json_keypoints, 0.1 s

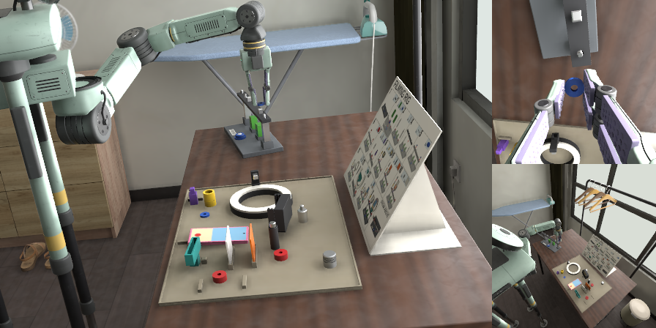R 726 136 961, 0 -1 -100, 99 -14 0, 22. Base. Camera 315 -1636 1497, 18 91 -38, 97 -23 -11
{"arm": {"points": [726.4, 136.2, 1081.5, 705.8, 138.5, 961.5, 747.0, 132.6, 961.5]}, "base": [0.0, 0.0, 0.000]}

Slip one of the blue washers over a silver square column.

{"arm": {"points": [728.4, 186.9, 1083.5, 712.3, 189.1, 963.4, 745.6, 185.2, 963.6]}, "base": [-0.1, 0.2, 0.000]}
